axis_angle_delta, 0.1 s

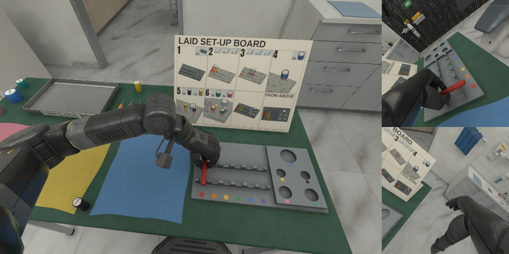R 409 -456 265, 0 0 -100, 100 0 0, 96, tips 15 -12 123, 21 106 124, 4 106 125, -13 107 122, -28 104 102. L 327 -8 42, -5 -1 -100, -6 100 -1, 0, tips 15 -42 123, 17 -52 124, 6 -45 63, -10 -43 56, -22 -41 51. Base. Head 6 49. Camera 92 5 518, 62 7 -78, 10 -100 -1

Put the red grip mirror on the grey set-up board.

right position: 0.0 0.0 0.0
left position: 0.1 0.0 -0.8; thumb: 0.1 -0.7 -0.3; index: 0.1 0.6 -0.3; middle: 0.0 0.0 0.0; ring: 0.0 0.0 0.0; little: 0.1 0.0 0.0
base: 0.0 0.0 0.0
head: 0.1 -0.1
